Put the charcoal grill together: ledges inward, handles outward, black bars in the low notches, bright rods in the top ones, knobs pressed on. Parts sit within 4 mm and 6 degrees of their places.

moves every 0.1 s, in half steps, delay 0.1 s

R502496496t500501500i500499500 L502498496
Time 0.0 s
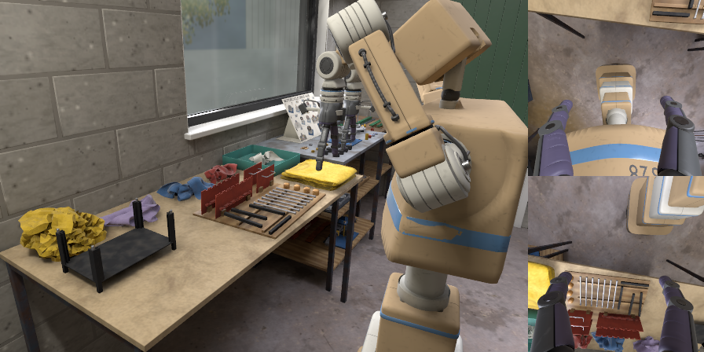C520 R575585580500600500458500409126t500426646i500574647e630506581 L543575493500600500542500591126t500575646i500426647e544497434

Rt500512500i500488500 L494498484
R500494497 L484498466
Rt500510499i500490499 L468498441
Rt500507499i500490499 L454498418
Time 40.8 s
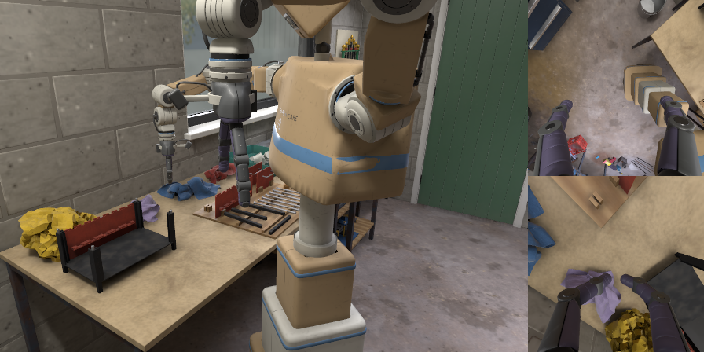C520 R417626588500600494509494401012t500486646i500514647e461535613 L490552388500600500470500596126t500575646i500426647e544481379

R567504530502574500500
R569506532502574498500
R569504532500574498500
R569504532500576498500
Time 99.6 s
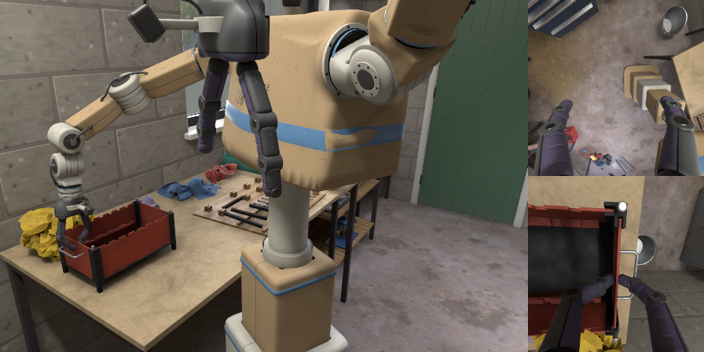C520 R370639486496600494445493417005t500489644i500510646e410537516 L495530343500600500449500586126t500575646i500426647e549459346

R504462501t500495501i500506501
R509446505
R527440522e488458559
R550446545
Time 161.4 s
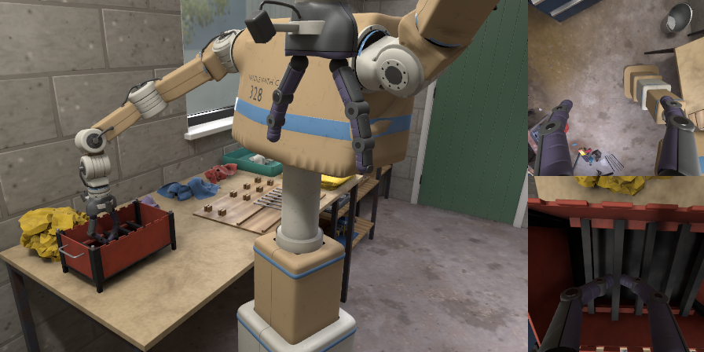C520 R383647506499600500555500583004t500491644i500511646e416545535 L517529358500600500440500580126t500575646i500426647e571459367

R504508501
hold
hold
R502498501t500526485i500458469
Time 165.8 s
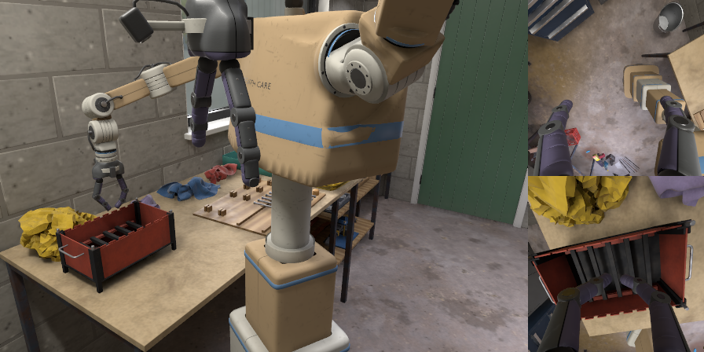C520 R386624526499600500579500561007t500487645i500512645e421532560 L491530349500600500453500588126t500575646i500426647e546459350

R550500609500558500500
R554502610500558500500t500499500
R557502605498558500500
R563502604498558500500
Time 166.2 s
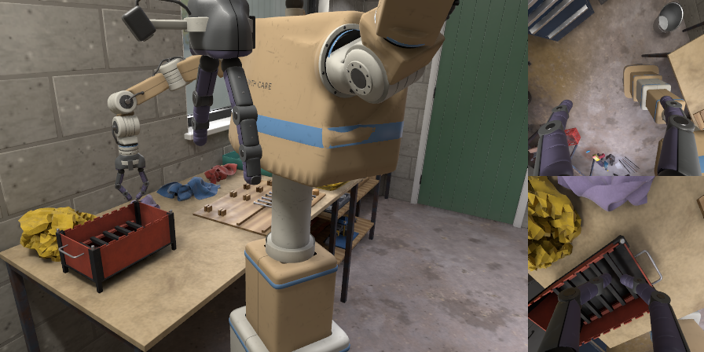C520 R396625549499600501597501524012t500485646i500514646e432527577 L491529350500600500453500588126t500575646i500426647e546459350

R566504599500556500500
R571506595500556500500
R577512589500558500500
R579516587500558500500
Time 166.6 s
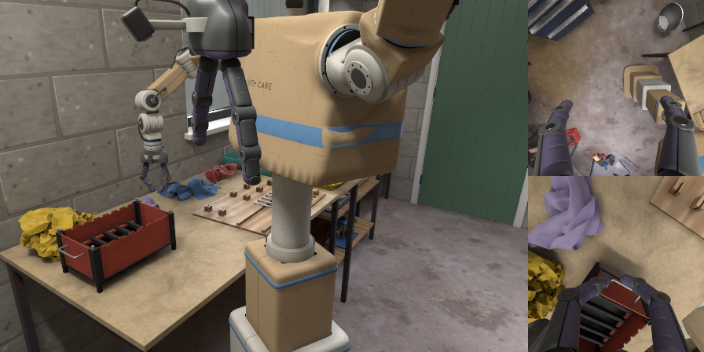C520 R411627569499600501599501483012t500485646i500514646e443516587 L491529350500600500453500588126t500575646i500426647e545459350

R586518582498558500500
R590518577498558500500
R594518574500558500500
R596518566500558500500
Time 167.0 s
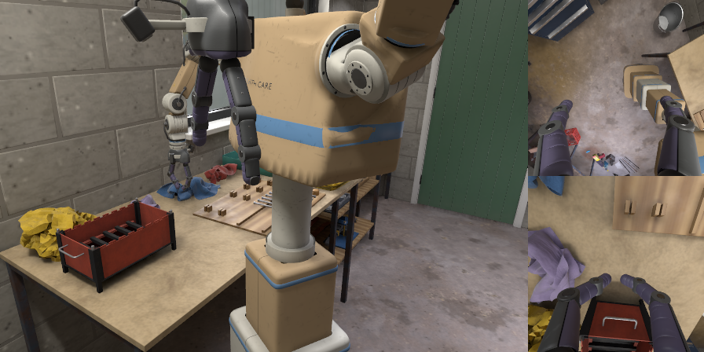C520 R428632585500600501583500444012t500485646i500514646e448509591 L491529350500600500453500588126t500575646i500426647e545459350

R601518561500558502500
R605518556500558502500
R608520548500558500500
R611520543500558500500
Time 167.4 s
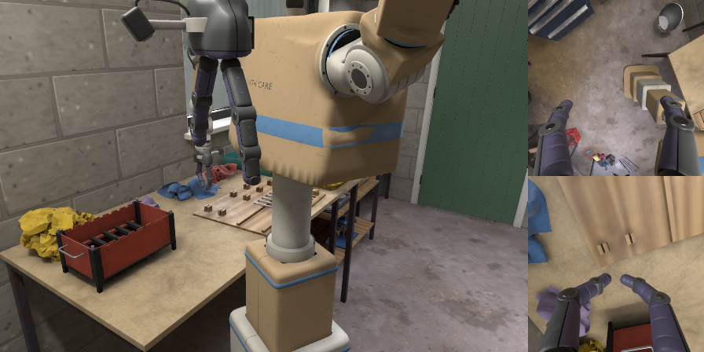C520 R450636597501600500553500415012t500485646i500514646e449510592 L491529350500600500453500588126t500575646i500426647e545459350

R611518537500558502500
R616518534500558502500
R615518525500558502500
R615518519500558502500
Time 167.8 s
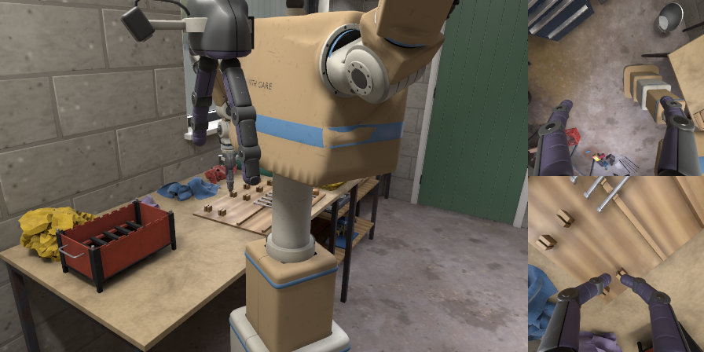C520 R473641604500600500515500401012t500485646i500514646e452521592 L491529350500600500453500588126t500575646i500426647e545459350

R617518515500558500500
R617516509500558500500
R620516506502558500500
R616518503502556502500
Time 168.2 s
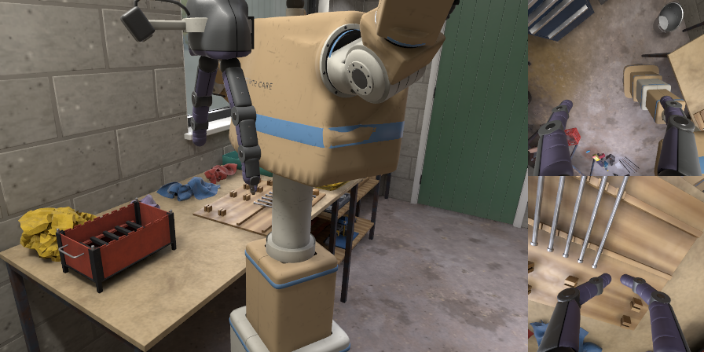C520 R497645607501600500473500404012t500485646i500514646e462536592 L491529350500600500453500588126t500575646i500426647e545459350

R594524502500544502500
R566528500500532500500
R535520499502518500500
hold
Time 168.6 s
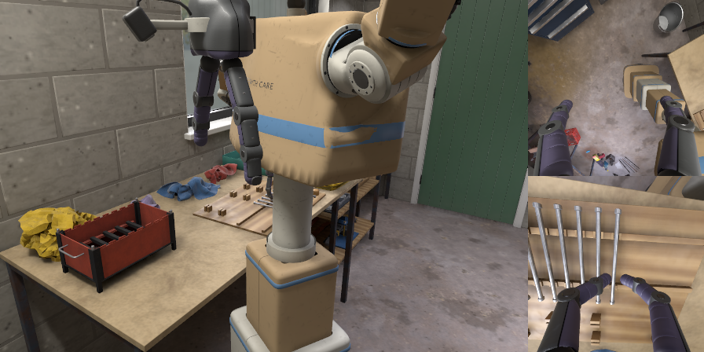C520 R512650607500600500450500413012t500485646i500514646e475544591 L491529350500600500453500588126t500575646i500426647e545459350

hold
hold
hold
hold
hold
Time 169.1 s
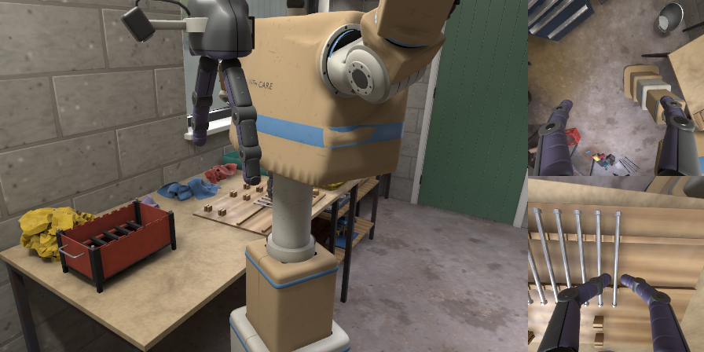C520 R512650607500600500450500413012t500485646i500514646e475544591 L491529350500600500453500588126t500575646i500426647e545459350

R500500498
hold
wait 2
R500520500
R502544500
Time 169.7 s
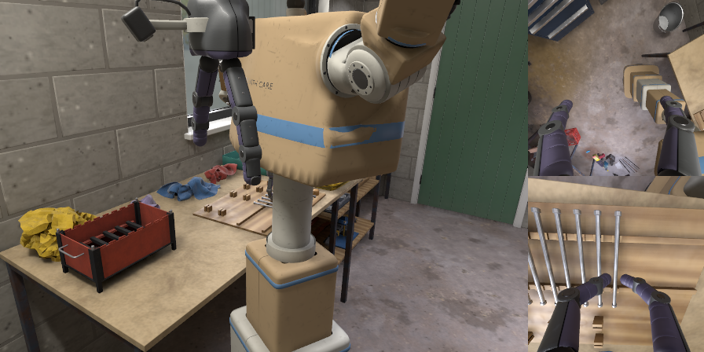C520 R512650607500600500450500413012t500485646i500514646e476545590 L491529350500600500453500588126t500575646i500426647e545459350

R502554500e528540475
R502548500500500500500e527536477
R500528498e518522485
R502508500
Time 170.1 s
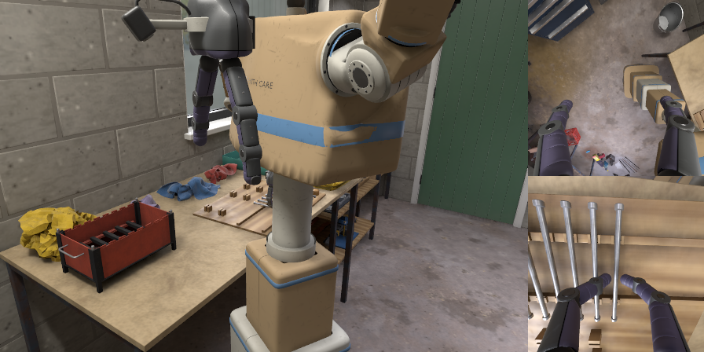C520 R512661607500600499450499413012t500485646i500514646e481552586 L491529350500600500453500588126t500575646i500426647e545459350

hold
hold
R502500498t500504500i500496500
R502502500
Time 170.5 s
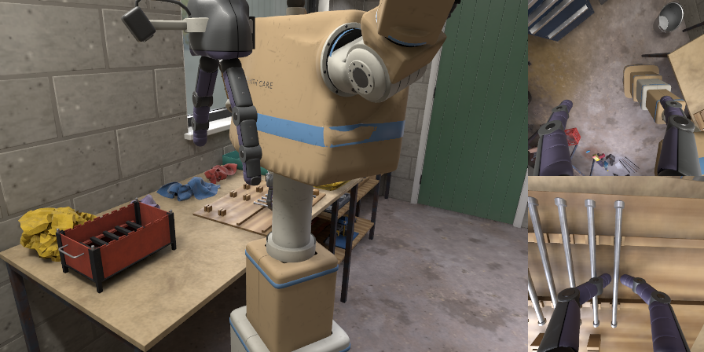C520 R512662607500600500450500413011t500486646i500514646e481552586 L491529350500600500453500588126t500575646i500426647e545459350

Rt500504500i500496500
Rt500504500i500496500
R502498498t500501500i500498500
Rt500504498i500494497
Ri500492496
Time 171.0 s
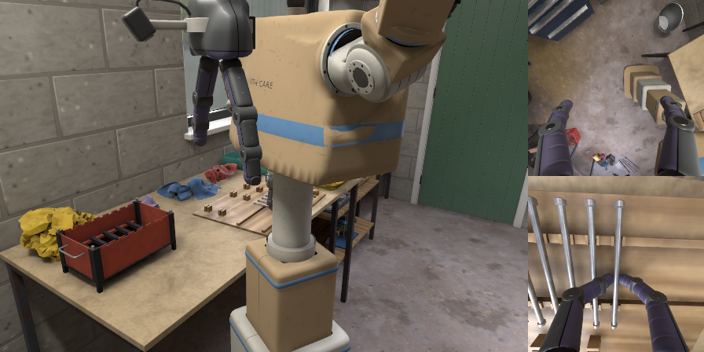C520 R512662607500600500450500413004t500489646i500511647e482552586 L491529350500600500453500588126t500575646i500426647e545459350

R500492498t500506497i500491496
R497470497500498500500t500506498i500492497
R487448495500492500500
R456442486500476500500
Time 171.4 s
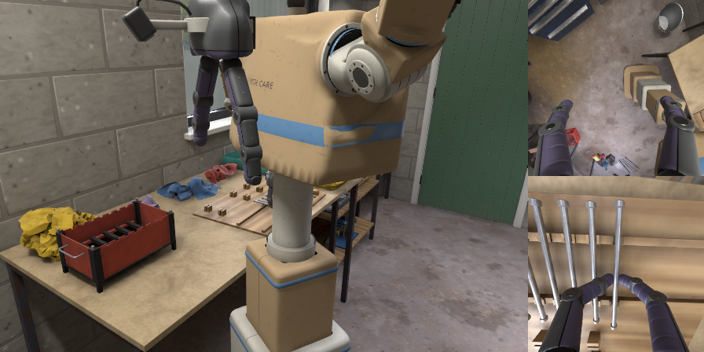C520 R511657607500600500452500412003t500490646i500510646e477549588 L491529350500600500453500588126t500575646i500426647e545458350

R420446472500458500500
R401454464498448500500
R398462461498444500500
R397464457498444500500
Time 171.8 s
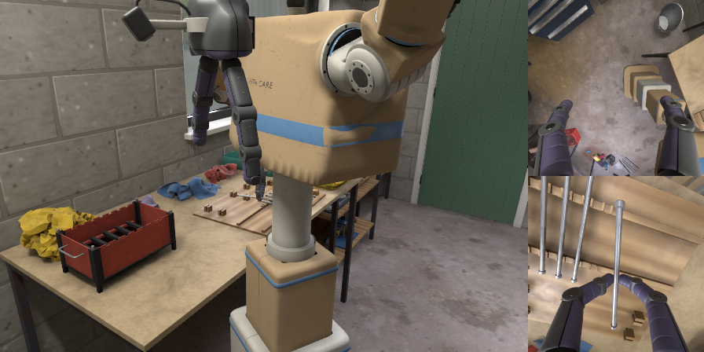C520 R492648601500600500484500401003t500490646i500510646e459536590 L491529350500600500453500588126t500575646i500426647e545458350

R398462453498444500500
R400462450498442500500
R404464450498444500500
R405464448500444500500
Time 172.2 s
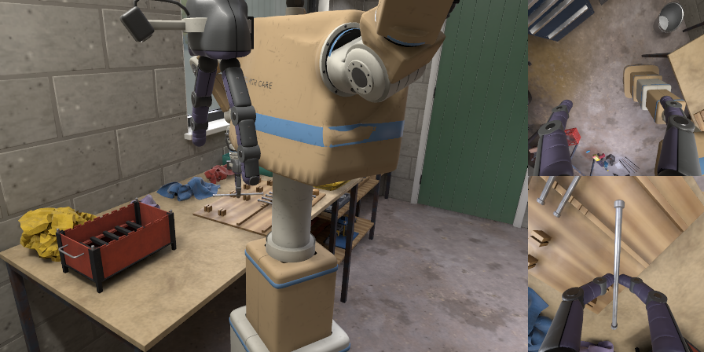C520 R471641591500600500524500403003t500490646i500510646e450518592 L491529350500600500453500588126t500575646i500426647e545458350

R403462446500444502500
R404460442500442500500
R410462441500444500500
R409462437500444500500
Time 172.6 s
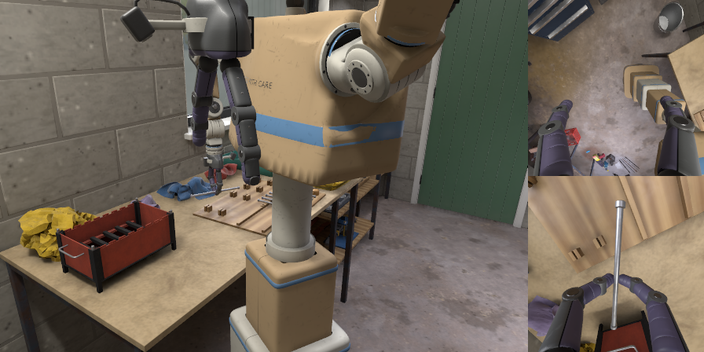C520 R451633579500600500561500421003t500490646i500510646e450508592 L491529350500600500453500588126t500575646i500426647e545458350

R413464438500446500500
R414466434500444500500
R417470431500444500500
R416478426500444500500
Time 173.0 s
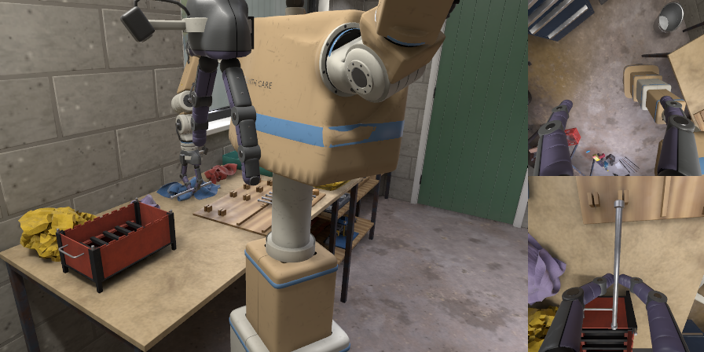C520 R432627565500600500587500451003t500490646i500510646e447509591 L491529350500600500453500588126t500575646i500426647e545458350

R418488425500446500500
R419494419500444500500
R424498418502444500500
R424498416502444500500
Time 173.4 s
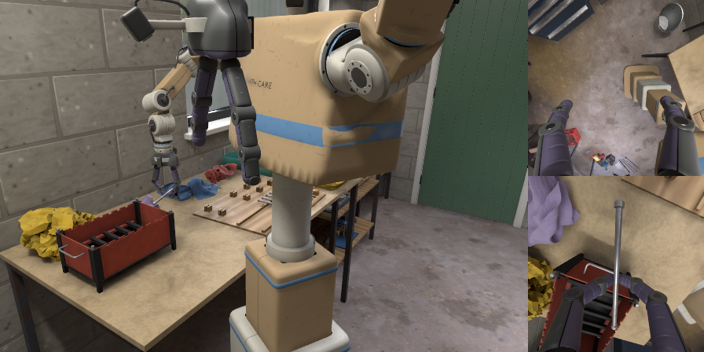C520 R414626549500600499599500489003t500490646i500510646e439522584 L491529350500600500453500588126t500575646i500426647e545459350

R425498412502444500500
R428496408500444500500e438546421
R432496409500446500500
R430494407502444502500
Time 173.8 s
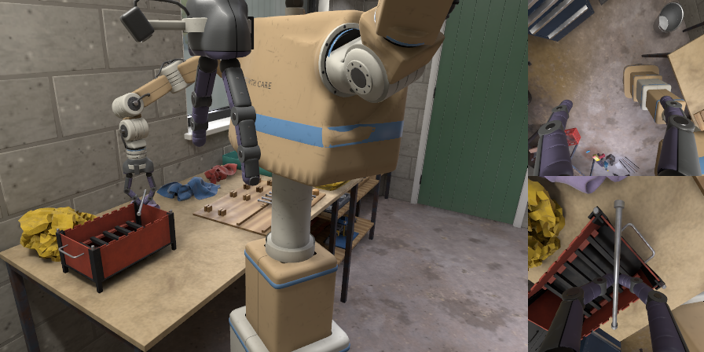C520 R399626530501600499596499529003t500490646i500510646e427532568 L491529350500600500453500588126t500575646i500426647e545459350

R437496406502444502500
R439496403500444502500
R442496401500444502500
R445496404500446502500
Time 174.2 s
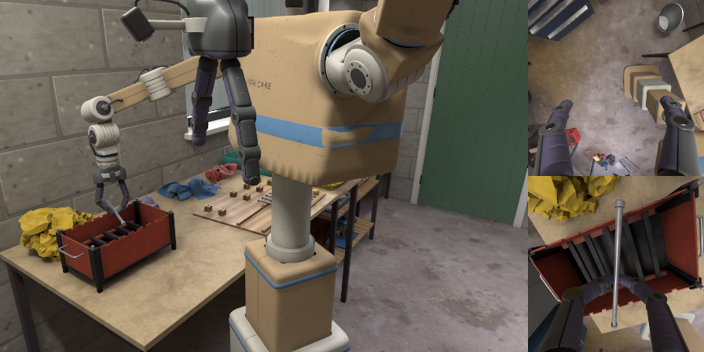C520 R385626510501600500577500564003t500490646i500510646e417535547 L491529350500600500453500588126t500575646i500426647e546459350

R447500406500448502500
R462516430500462502500
R481530463502478502500
R494524489
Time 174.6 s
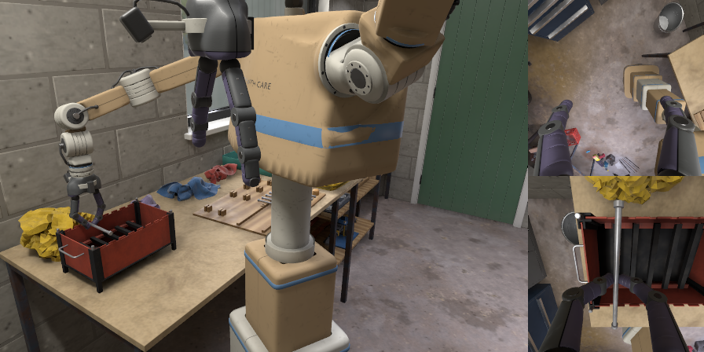C520 R377629495501600500556500583003t500490646i500510646e414535525 L491530349500600500453500588126t500575646i500426647e546459350

R500508500
hold
R503496503500500502500
hold
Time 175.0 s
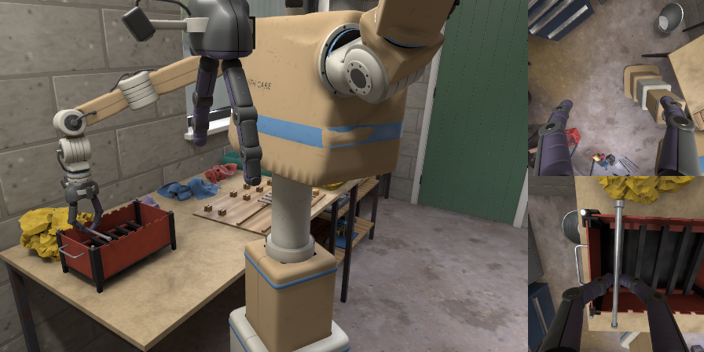C520 R376630495500600500555500584003t500490646i500510646e414536524 L491529350500600500453500588126t500575646i500426647e546459350

hold
hold
hold
hold
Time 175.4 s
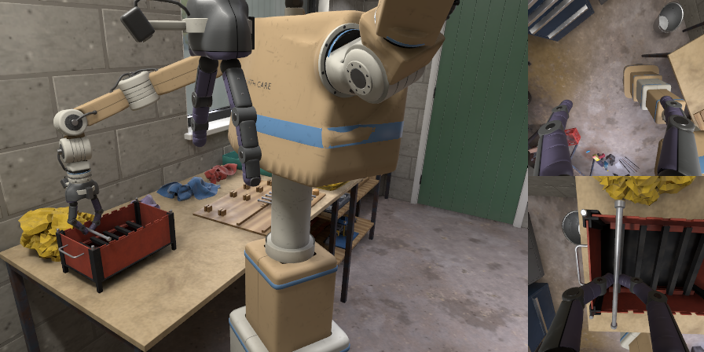C520 R376630495500600500555500584003t500490646i500510646e414536524 L491530349500600500453500588126t500575646i500426647e546459350

R505496505
hold
hold
hold
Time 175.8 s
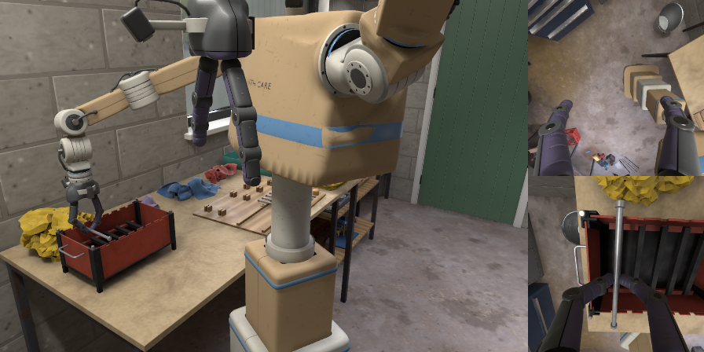C520 R376630495500600500555500584003t500490646i500510646e414536525 L491529349500600500453500588126t500575646i500426647e546459350

hold
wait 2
R504504501
R504514501
R504518501
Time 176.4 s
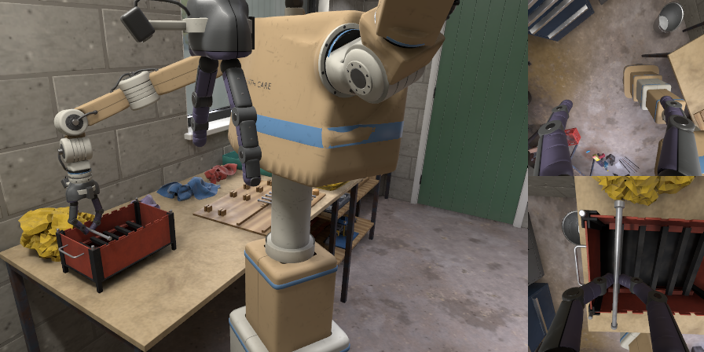C520 R376631495500600500555500584003t500490646i500510646e414537524 L491529349500600500453500588126t500575646i500426647e546459350

R504516501
R504508501
hold
hold
